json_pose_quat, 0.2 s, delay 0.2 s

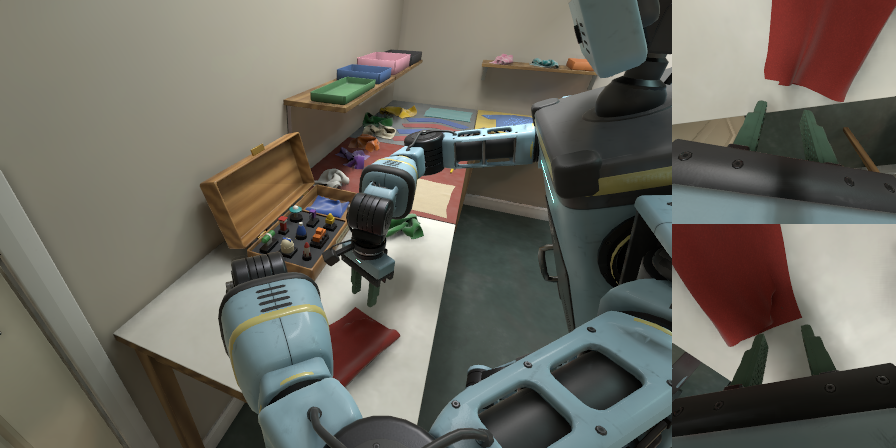R 426 57 845, -1 1 -100, 88 -48 -1, 40. L 514 296 847, 0 1 -100, -93 36 0, 40. Base. Camera 295 573 1374, 31 -78 -55, -92 -38 3
{"right": {"position": [0.426, 0.057, 0.845], "rotation": [0.006, -0.861, -0.508, 0.004], "gripper": 0.040}, "left": {"position": [0.514, 0.296, 0.847], "rotation": [0.000, -0.566, 0.824, 0.003], "gripper": 0.040}, "base": [0.000, 0.000, 0.000]}

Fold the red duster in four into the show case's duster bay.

{"right": {"position": [0.425, 0.058, 0.845], "rotation": [0.006, -0.867, -0.498, 0.004]}, "left": {"position": [0.515, 0.296, 0.847], "rotation": [0.001, -0.566, 0.824, 0.003]}}
